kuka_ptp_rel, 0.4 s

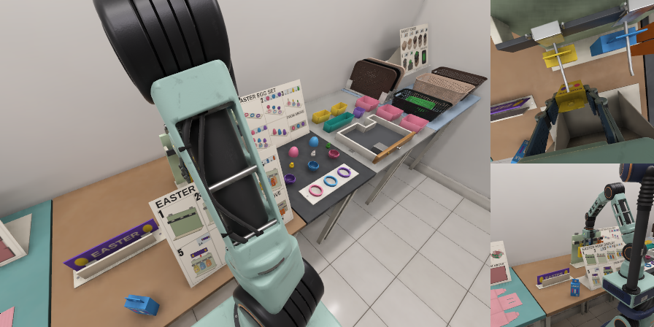R joints -14 24 -23 108 13 49 -15, 495 -38 166, 3 0 -100, 0 -100 0, 54. Torso joints 354. Base. Camera -12 90 694, 60 -40 -70, -55 -83 0

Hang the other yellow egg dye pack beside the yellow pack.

PTP_REL {A1 1.15, A2 3.68, A3 0.76, A4 -5.45, A5 0.92, A6 1.92, A7 -0.10}
GRIP(48.9)
